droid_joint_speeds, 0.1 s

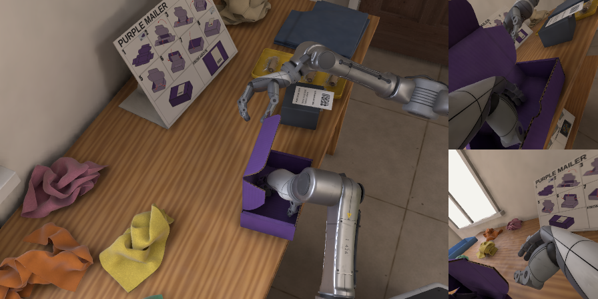R joints 49 35 -19 80 84 -59 37, 786 -137 898, -15 85 -50, 99 15 -2, 30, tips 15 28 134, 25 73 136, 6 74 135, -11 75 131. L joints 45 24 -43 111 30 -88 38, 637 21 798, 2 0 -100, -89 46 -1, 64, tips 12 -11 134, 25 -91 136, 7 -91 135, -12 -91 131. Torso joints 585. Base. Camera 460 696 1832, 29 -57 -77, -90 -44 -1

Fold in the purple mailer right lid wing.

[-0.10, -0.05, -0.06, 0.28, -0.20, 0.08, 0.27, 0.71, 0.000, 0.000, 0.000, 0.000, 0.000, 0.000, 0.000, 0.000, 0.000, 0.000, 0.000, 0.000, 0.01, -0.01, 0.00, -0.02, 0.00, 0.01, -0.01, 0.39, 0.000, 0.000, 0.000, 0.000, 0.000, 0.000, 0.000, 0.000, 0.000, 0.000, 0.000, 0.000, -0.002, 0.000, 0.000, 0.00]
